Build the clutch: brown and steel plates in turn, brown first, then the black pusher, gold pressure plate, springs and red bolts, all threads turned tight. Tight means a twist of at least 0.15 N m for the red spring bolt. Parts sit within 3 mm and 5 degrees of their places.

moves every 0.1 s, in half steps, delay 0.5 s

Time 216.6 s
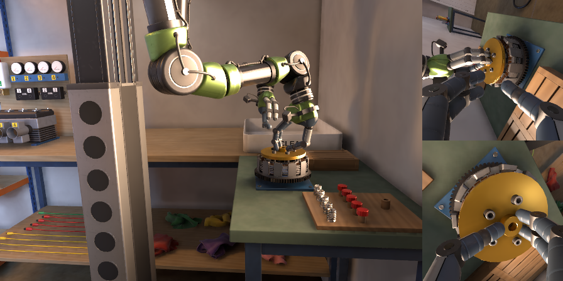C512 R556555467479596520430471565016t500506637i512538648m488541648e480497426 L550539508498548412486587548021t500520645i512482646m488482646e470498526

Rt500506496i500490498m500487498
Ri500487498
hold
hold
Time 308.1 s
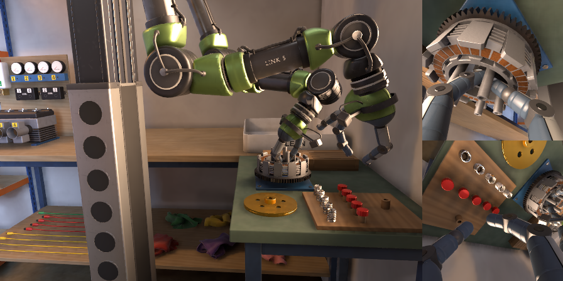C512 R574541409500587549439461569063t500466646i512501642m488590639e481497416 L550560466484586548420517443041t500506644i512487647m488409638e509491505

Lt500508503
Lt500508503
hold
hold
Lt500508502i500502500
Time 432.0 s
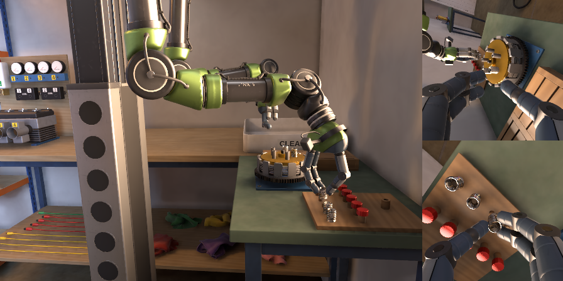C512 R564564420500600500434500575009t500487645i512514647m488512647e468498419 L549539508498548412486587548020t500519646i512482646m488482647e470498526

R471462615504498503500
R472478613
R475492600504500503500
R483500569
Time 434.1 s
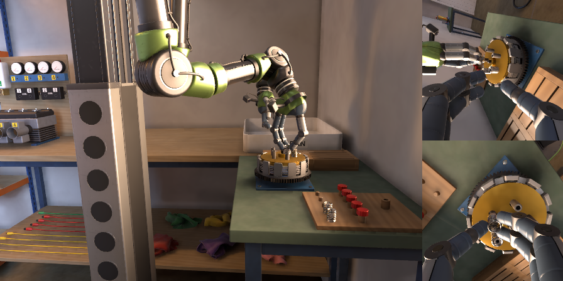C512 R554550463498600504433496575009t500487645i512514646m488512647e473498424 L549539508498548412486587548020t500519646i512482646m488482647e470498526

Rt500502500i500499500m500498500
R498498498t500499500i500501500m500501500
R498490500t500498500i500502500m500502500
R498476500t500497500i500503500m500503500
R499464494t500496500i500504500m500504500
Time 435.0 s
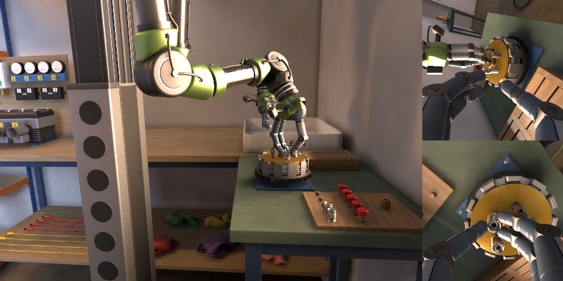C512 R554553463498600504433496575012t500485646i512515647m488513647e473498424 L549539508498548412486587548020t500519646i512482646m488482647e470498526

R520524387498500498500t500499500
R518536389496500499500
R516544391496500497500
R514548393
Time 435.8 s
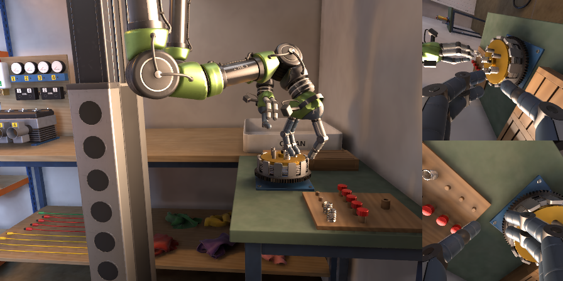C512 R558551440498600503433496574032t500475646i512524647m488524646e468498419 L549539508498548412486587548020t500519646i512482646m488482647e470498526

R506524441
hold
hold
hold
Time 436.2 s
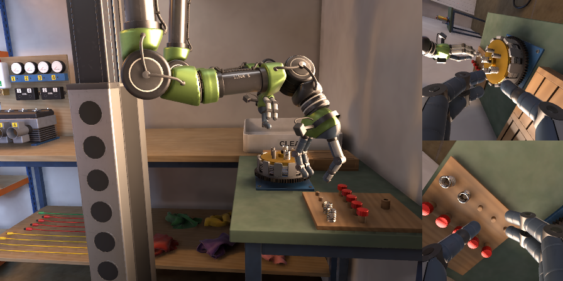C512 R561559421499600501434498575032t500475646i512524647m488524646e465498419 L549539508498548412486587548020t500519646i512482646m488482647e470498526

hold
hold
R500514500t500504500i500496500m500496500
R500526500498500500500t500505500i500495500m500495500
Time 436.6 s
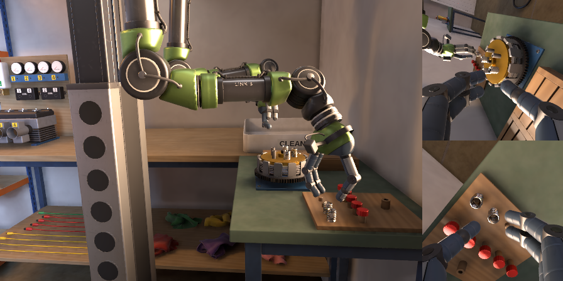C512 R563564409500600501434500575032t500475646i512524647m488524646e465498419 L550539508498548412486587548020t500519646i512482646m488482647e470498526

R500534500t500505500i500495500
R500528500t500505500i500495500m500495500
R498518500500500500500t500505500i500495500m500495500
Rt500505500i500495500m500495500
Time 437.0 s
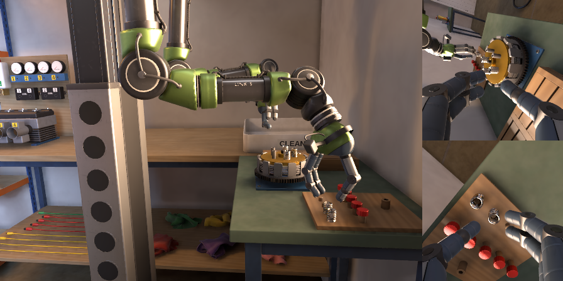C512 R563564409500600500434500575032t500475646i512524647m488524646e465498419 L549539508498548412486587548020t500519646i512482646m488482647e470498526

Rt500505500i500495500m500495500
Rt500505500i500495500m500495500
Rt500501500i500495500m500495500
R498496500t500503499i500498499m500498499
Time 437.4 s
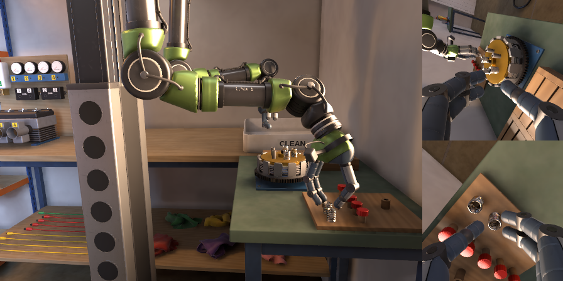C512 R563569409500600499434501575021t500481646i512519647m488519646e467498419 L549539508498548412486587548020t500519646i512482646m488482647e470498526

R500482500t500507497i500496498m500496498
R499464504t500511495i500494497m500494497
R490450530i500493497
R480446561502500502500t500510496i500492497m500492497
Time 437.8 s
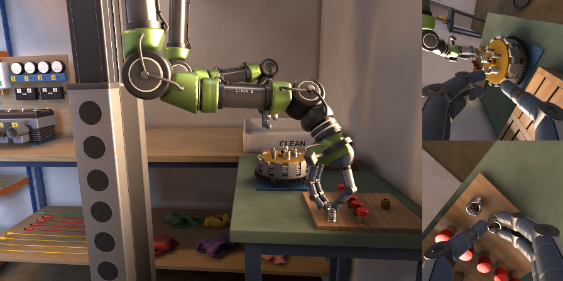C512 R563570409500600499434500575011t500486646i512514647m488514647e467498419 L549539508498548412486587548020t500519646i512482646m488482647e470498526

R471440590t500509497
R467436605502502502500
R464436612502502502500
R462438614
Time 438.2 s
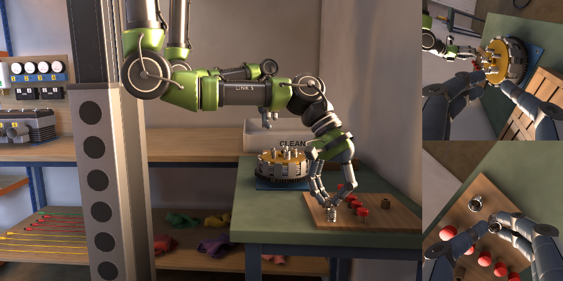C512 R563568409500600499434500575009t500487645i512513647m488514647e466498419 L549539508498548412486587548020t500519646i512482646m488482647e470498526

R463442616502502504500
R461448618
R461458622504502503500
R457474623
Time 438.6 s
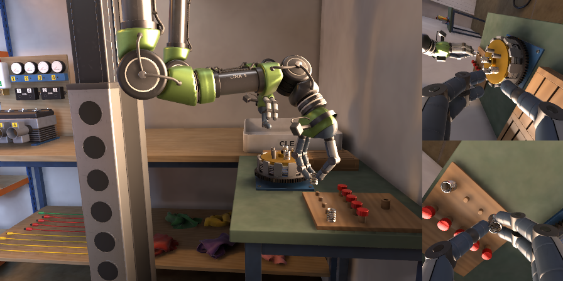C512 R559556425500600500434500575008t500488645i512513647m488514647e463498418 L549539508498548412486587548020t500519646i512482646m488482647e470498526

R461494616
R465510601
R477514568502500502500
hold
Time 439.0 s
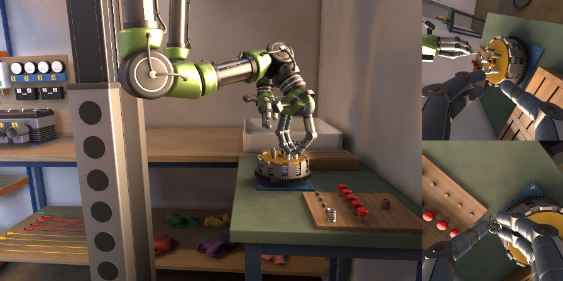C512 R552547445499600501435499576008t500488645i512513647m488514647e465498418 L550539508498548412486587548020t500519646i512482646m488482647e470498526

hold
R498500500t500506498i500495498m500493497
hold
hold
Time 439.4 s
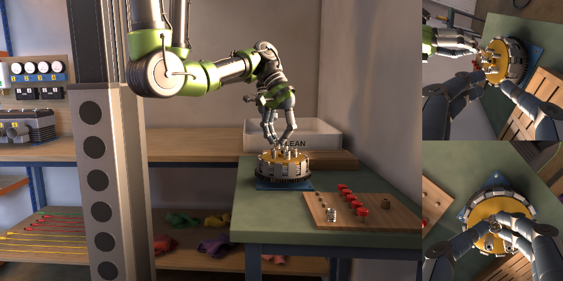C512 R546546465498600502435497576008t500488645i512513647m488514647e469498421 L549539508498548412486587548020t500519646i512482646m488482647e470498526

R496502501m500494498
R496508501498500498500
R496516499
R498522498
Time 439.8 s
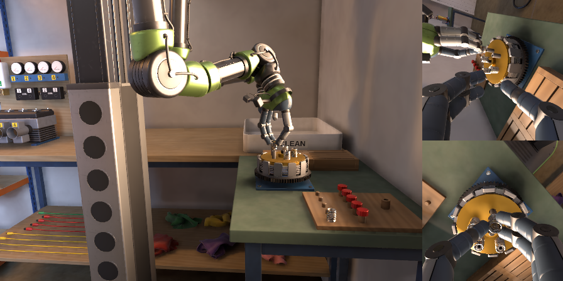C512 R545547467497600503436496576009t500487645i512513647m488514646e471498422 L550539508498548412486587548020t500519646i512482646m488482647e470498526

R498528498
R498530498
R496520499
hold
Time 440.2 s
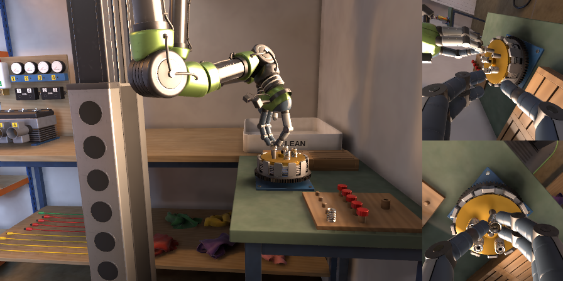C512 R545547467498600502435497576009t500487645i512513647m488514646e471498422 L549539508498548412486587548020t500519646i512482646m488482647e470498526

R498500500
hold
hold
R498500498t500503499i500497499m500497499
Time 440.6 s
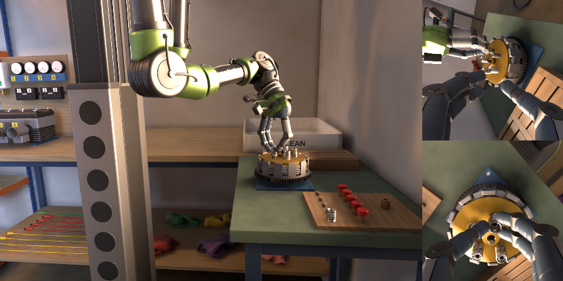C512 R545552467498600501435497576009t500487645i512513647m488514646e470498422 L550539508498548412486587548020t500519646i512482646m488482647e470498526

R498502498t500499500i500499500m500499500
R498498498t500498500i500502500m500502500
R498490500t500498500i500503500m500503500
R498474500t500497500i500504500m500504500
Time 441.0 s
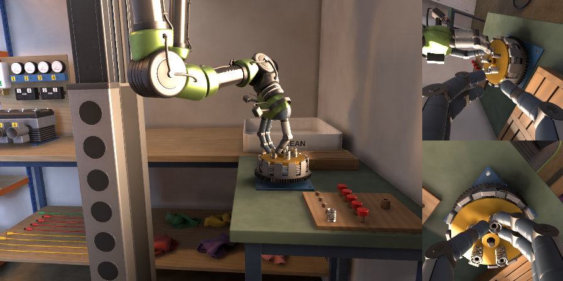C512 R545553467498600502436497576009t500487645i512513647m488514646e470498422 L549539508498548412486587548020t500519646i512482646m488482647e470498526

R499462494t500492500i500508500m500508500
R506466467500500498500t500491500i500508500
R514478434
R520494405m500503500
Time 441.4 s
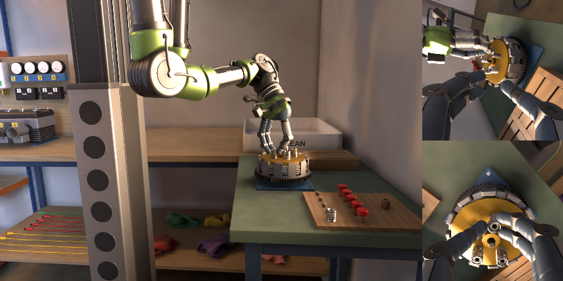C512 R545553467498600502435497576012t500485646i512514647m488515647e470498422 L550539508498548412486587548020t500519646i512482646m488482647e470498526

R524504390500498500500
R527516384500496498500i500501500
R527526384
R525534384498496498500
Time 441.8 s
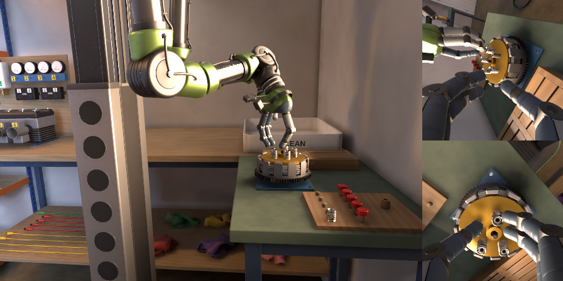C512 R546548464498600502435498576027t500477646i512522647m488522647e470498422 L550539508498548412486587548020t500519646i512482646m488482647e470498526

R525538386
R526540388498498498500
R526542388498498498500
R526542388498498496500
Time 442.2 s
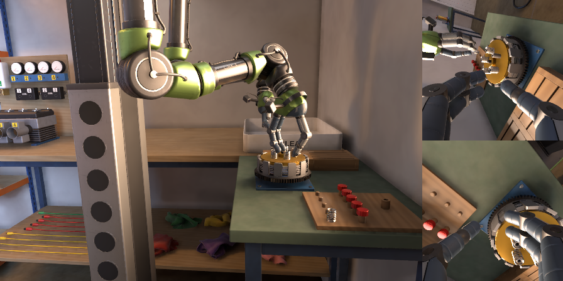C512 R551549445498600502434497575031t500475646i512524647m488524647e464498418 L549539508498548412486587548020t500519646i512482646m488482647e470498526

R526540388498496496500
R523536394
R520530407
R512520438
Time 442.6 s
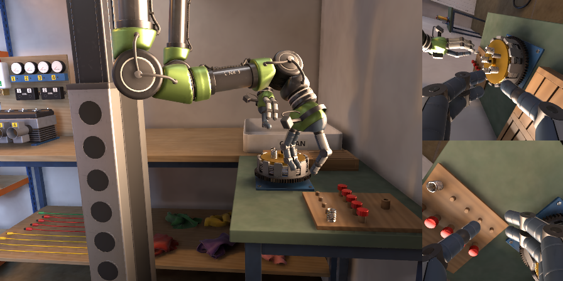C512 R555555428498600502433498575032t500475646i512524647m488524647e461498417 L549539508498548412486587548020t500519646i512482646m488482647e470498526

R506508469
hold
hold
hold
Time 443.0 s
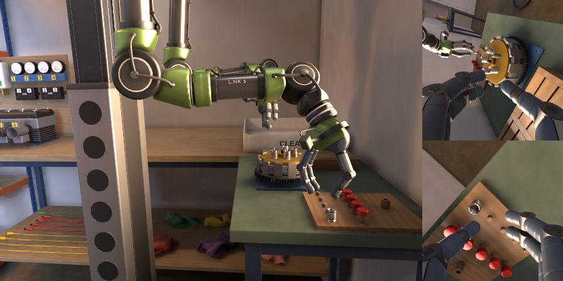C512 R560563406499600501432499573032t500475646i512524647m488524647e462498419 L549539508498548412486587548020t500519646i512482646m488482647e470498526

hold
hold
R498500502
hold
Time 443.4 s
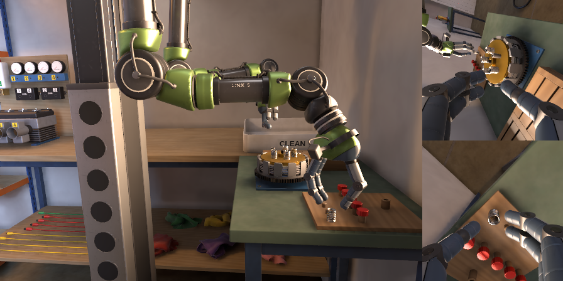C512 R561565400500600501432499573032t500475646i512524647m488524647e464498419 L549539508498548412486587548020t500519646i512482646m488482647e470498526

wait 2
R500512500498500500500t500505500i500495500m500495500
R500526498
R500532498t500506500i500495500m500495500
R498528498t500506500i500494500m500495500
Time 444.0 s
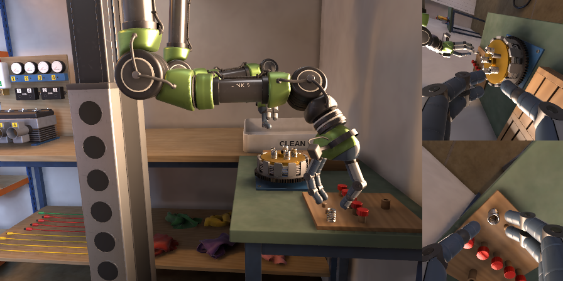C512 R561565400500600501432500573032t500475646i512524647m488524647e464498419 L549539508498548412486587548020t500519646i512482646m488482647e470498526

R498518500t500506500i500494500m500495500
Rt500506500i500494500m500495500
Rt500506500i500494500m500494500
Rt500501500i500494500m500494500
